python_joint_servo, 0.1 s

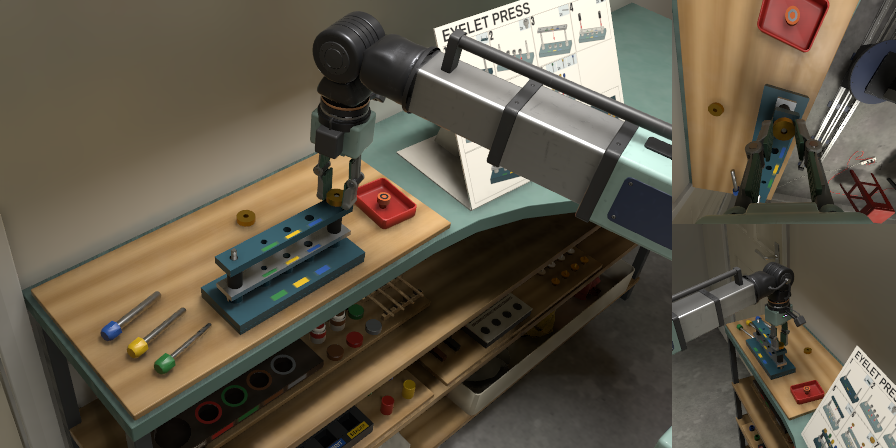R joints -15 94 95 95 0 -95 87, 673 173 134, 0 0 -100, -95 -32 0, 27. Torso joints 641. Camera 59 795 842, 53 -54 -66, -67 -74 7
arm.servo_j([-0.269, 1.648, 0.095, 0.095, 0.001, -1.651, 1.511])
arm.gripper.move(0.027)
torso.move(0.641)

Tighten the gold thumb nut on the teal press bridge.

arm.servo_j([-0.268, 1.647, 0.095, 0.095, 0.002, -1.648, 2.120])
arm.gripper.move(0.018)
